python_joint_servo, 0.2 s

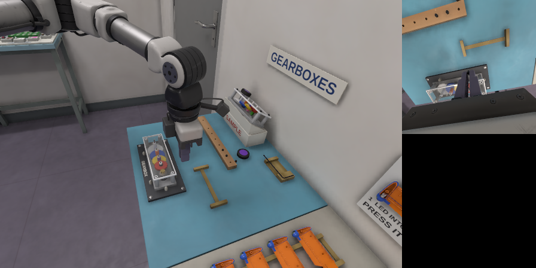R joints -11 93 98 114 91 82 -62, 555 -320 78, 0 0 -100, -66 -75 0, 5. Torso joints 642. Base. Camera 241 -512 444, 70 33 -63, 47 -88 5
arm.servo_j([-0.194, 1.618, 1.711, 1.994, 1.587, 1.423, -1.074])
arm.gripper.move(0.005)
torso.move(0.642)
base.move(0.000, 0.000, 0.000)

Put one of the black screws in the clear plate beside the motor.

arm.servo_j([-0.196, 1.627, 1.708, 2.091, 1.586, 1.425, -1.169])
arm.gripper.move(0.000)
